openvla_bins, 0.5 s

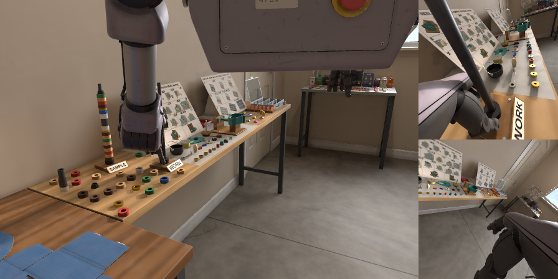R 412 -154 930, 2 95 30, 0 -30 95, 96, tips 15 -12 123, 26 105 124, 5 106 125, -16 106 122, -40 102 103. L -182 77 1162, 32 89 31, 18 26 -95, 19, tips 15 -22 124, 22 -67 126, 5 -44 66, -12 -42 59, -27 -39 53. Base. Camera 445, -2 -95 -30

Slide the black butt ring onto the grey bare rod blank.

128 128 128 128 128 128 255 128 128 128 128 128 128 128 128 128 128 128 128 128 128 128 110 121 121 127 121 124 57 127 132 129 128 123 129 128 128 126 128 128 126 128 127 127 128 128 128
